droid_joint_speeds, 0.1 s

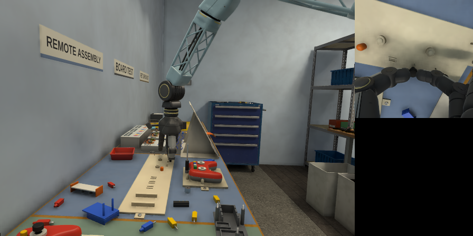R joints 43 61 -9 85 12 34 39, 553 -576 828, -1 -3 -100, -10 -99 3, 9, tips 0 -19 158, 30 116 164, 0 14 160, -30 117 163. Torso joints 615. Camera 775 347 1103, -26 -96 -11, -97 26 3

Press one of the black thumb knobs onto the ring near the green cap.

[-0.08, -0.31, -0.03, 0.30, -0.08, -0.06, -0.09, 1.00, 0.000, 0.000, 0.000, 0.000, -0.018, 0.016, 0.000, 0.000, 0.000, 0.000, -0.017, 0.013, 0.001]
